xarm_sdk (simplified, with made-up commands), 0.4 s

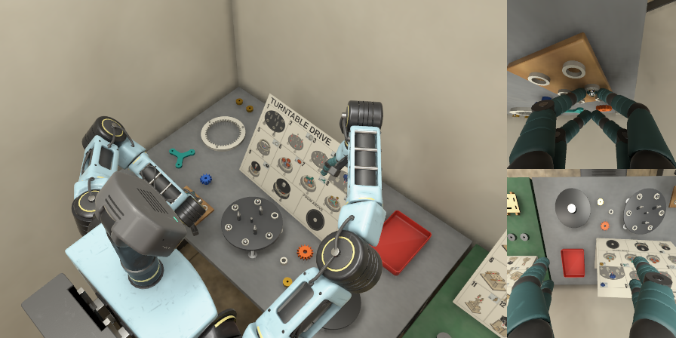R 554 -118 379, 0 0 -100, 0 100 0, 112, tips 19 -66 131, 19 66 131, -19 66 131, -19 -66 131. L 348 347 36, 26 63 -73, -92 38 0, 13, tips 18 15 131, 19 -15 131, -19 -7 131, -19 7 131. Base. Camera -69 -455 1310, 42 45 -79, 70 -71 -4
right.set_servo_cartesian([553.6, -118.5, 379.0, -180.0, -0.1, 180.0])
right.set_gripper_position(850)
right.move_thumb(18.6, -65.8, 131.2)
right.move_index(18.6, 65.7, 131.2)
right.move_middle(-18.6, 65.7, 131.2)
right.move_ring(-18.6, -65.7, 131.2)
left.set_servo_cartesian([348.0, 347.4, 36.4, -180.0, 43.2, -112.5])
left.set_gripper_position(103)
left.move_thumb(18.2, 15.0, 130.9)
left.move_index(18.6, -14.7, 130.5)
left.move_middle(-18.6, -7.2, 131.3)
left.move_ring(-18.6, 6.9, 131.3)
base.move(0.0, 0.0, 0.0)

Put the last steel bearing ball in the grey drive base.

right.set_servo_cartesian([554.1, -118.2, 378.9, -180.0, -0.1, 180.0])
left.set_servo_cartesian([347.6, 347.2, 34.1, -180.1, 43.1, -112.6])
left.set_gripper_position(0)
left.move_thumb(18.2, 10.4, 129.4)
left.move_index(18.6, -8.8, 128.5)
left.move_middle(-18.6, -1.7, 128.2)
left.move_ring(-18.6, 1.3, 128.3)
